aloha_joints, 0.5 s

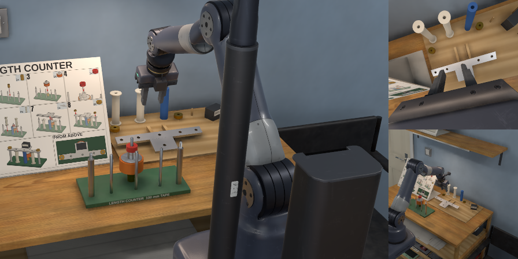R joints -8 43 68 -4 48 9, 667 69 1014, 37 -1 -93, 2 -100 2, 40. Torso joints 526. Base. Camera -951 588 1805, 82 -33 -46, -35 -94 6
[-0.133, 0.746, 1.185, -0.076, 0.840, 0.154, 0.37, 0.526, 0.000, 0.000, 0.000]

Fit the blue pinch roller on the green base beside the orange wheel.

[-0.025, 0.992, 0.798, -0.079, 0.865, 0.151, 0.37, 0.525, 0.000, 0.000, 0.000]
